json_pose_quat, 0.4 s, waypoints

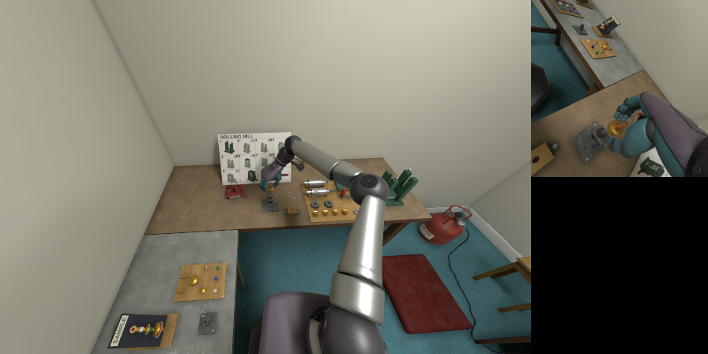R 588 210 963, 1 0 -100, -58 82 -1, 34, tips 15 23 125, 24 71 125, 6 71 125, -10 40 66, -21 39 60. Base. Camera 24 164 1611, 70 9 -71, 13 -99 0
{"arm": {"position": [0.588, 0.210, 0.963], "rotation": [0.006, -0.302, 0.953, -0.001], "gripper": 0.034, "thumb": [0.015, 0.023, 0.125], "index": [0.024, 0.071, 0.125], "middle": [0.006, 0.071, 0.125], "ring": [-0.010, 0.040, 0.066], "little": [-0.021, 0.039, 0.060]}, "base": [0.000, 0.000, 0.000]}

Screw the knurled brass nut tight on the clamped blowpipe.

{"arm": {"position": [0.587, 0.211, 0.962], "rotation": [0.000, -0.554, 0.832, -0.001], "gripper": 0.019, "thumb": [0.015, 0.029, 0.125], "index": [0.024, 0.063, 0.125], "middle": [0.006, 0.063, 0.125]}}
